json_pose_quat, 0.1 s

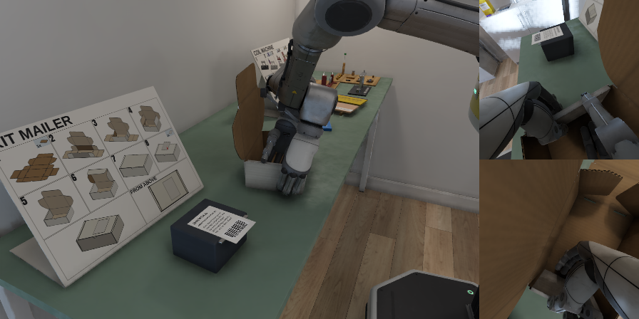R 627 155 839, 18 86 -47, 4 -49 -87, 53, tips 13 15 134, 25 85 135, 6 84 135, -11 85 132. L 564 178 809, 25 -32 -92, 1 -94 33, 12, tips 16 -37 134, 25 -65 135, 7 -65 136, -11 -64 132. Base. Camera 405 978 1282, 30 -84 -45, -94 -33 0
{"right": {"position": [0.627, 0.155, 0.839], "rotation": [0.506, -0.857, 0.031, -0.089], "gripper": 0.053, "thumb": [0.013, 0.015, 0.134], "index": [0.025, 0.085, 0.135], "middle": [0.006, 0.084, 0.135], "ring": [-0.011, 0.085, 0.132]}, "left": {"position": [0.564, 0.178, 0.809], "rotation": [0.165, 0.978, 0.026, 0.122], "gripper": 0.012, "thumb": [0.016, -0.037, 0.134], "index": [0.025, -0.065, 0.135], "middle": [0.007, -0.065, 0.136], "ring": [-0.011, -0.064, 0.132]}, "base": [0.000, 0.000, 0.000]}

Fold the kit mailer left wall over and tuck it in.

{"right": {"position": [0.626, 0.155, 0.833], "rotation": [0.500, -0.861, 0.031, -0.088], "gripper": 0.039, "thumb": [0.017, 0.038, 0.131], "ring": [-0.011, 0.085, 0.131]}, "left": {"position": [0.565, 0.178, 0.809], "gripper": 0.019, "thumb": [0.015, -0.033, 0.134], "index": [0.025, -0.068, 0.135], "middle": [0.007, -0.069, 0.136], "ring": [-0.011, -0.068, 0.132]}}
